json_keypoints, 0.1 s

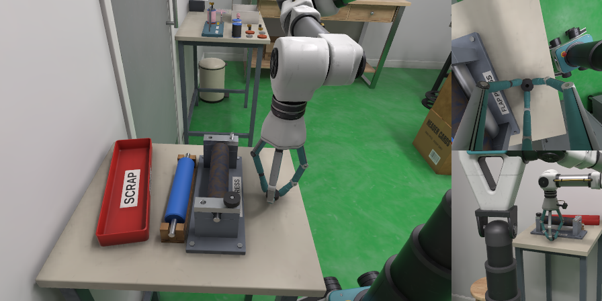R 389 -125 20, 0 0 -100, -56 83 0, 23, tips 0 -18 199, 16 10 199, -14 9 199. Camera 569 295 468, -14 -79 -60, -99 14 3
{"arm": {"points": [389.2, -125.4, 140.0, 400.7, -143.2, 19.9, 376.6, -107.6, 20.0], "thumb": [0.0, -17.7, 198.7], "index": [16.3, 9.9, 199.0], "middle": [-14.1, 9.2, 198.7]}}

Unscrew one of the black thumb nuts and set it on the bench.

{"arm": {"points": [388.9, -125.5, 134.6, 396.3, -136.8, 14.6, 380.7, -113.6, 14.7], "thumb": [1.0, -6.2, 195.4], "index": [-5.5, -2.1, 190.2], "middle": [3.3, 2.2, 192.5]}}
